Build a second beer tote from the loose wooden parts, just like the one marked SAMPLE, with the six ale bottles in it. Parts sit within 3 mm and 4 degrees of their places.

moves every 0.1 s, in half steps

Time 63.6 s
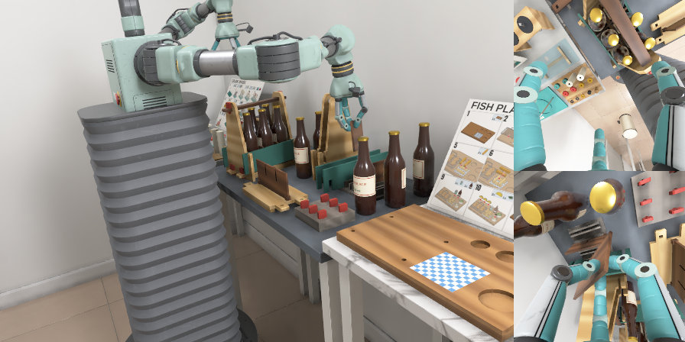C519 R559573553515599507408511537013t500494646i516510647m485511647e506518493 L469529677500600500543500410142t500582647i571459647m429459647e418487722

R459466516490456504500
R458476521490456507500
R457482522492456506500
R457492525492456506500
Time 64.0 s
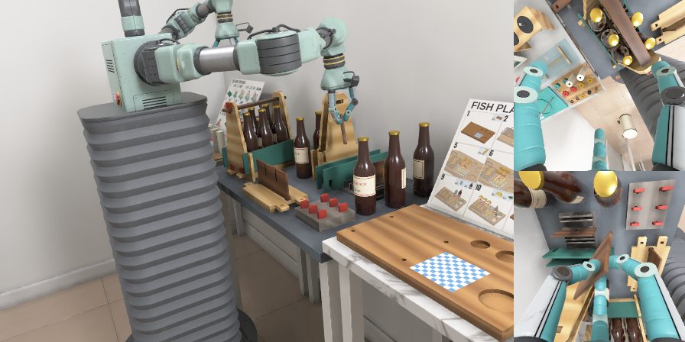C519 R552568556510599505401509510013t500494646i516510647m485511647e507514494 L469529677500600500543500410142t500582647i571459647m429459647e418487722

R455498526492456506500
R455504529493456507500
R457508528495456509500
R458508529495456509500
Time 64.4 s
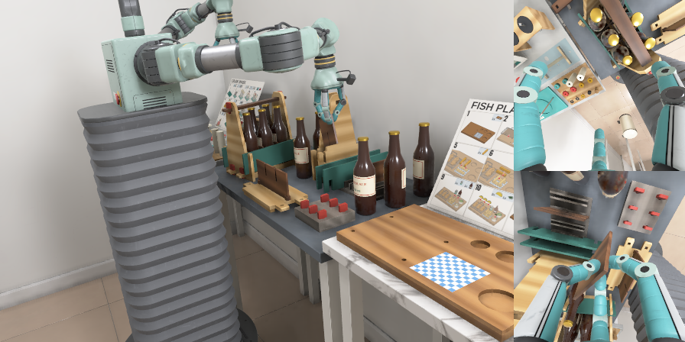C519 R544569561505600502402505482013t500494646i516510647m485511647e509513497 L469529677500600500543500410142t500582647i571459647m429459647e418487722

R460506528496454507500e513492524
R458504526496454507500e512488522
R458502526496456507500
R458500526497456509500
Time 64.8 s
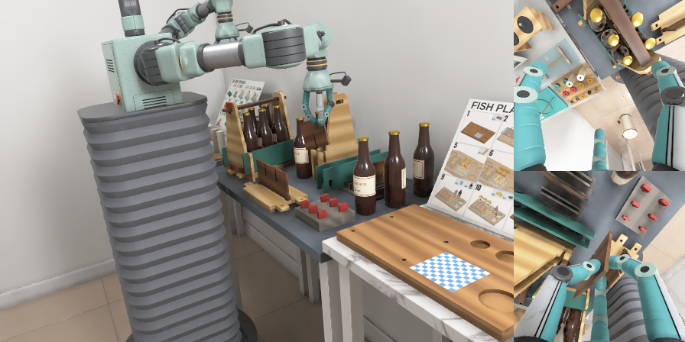C519 R538571565500600500410500457013t500494646i516510647m485511647e511511500 L469529677500600500543500410142t500582647i571459647m429459647e418487722

R460494525497456509500
R460494525497456509500
R461494526499456510500
R460494528499456510500
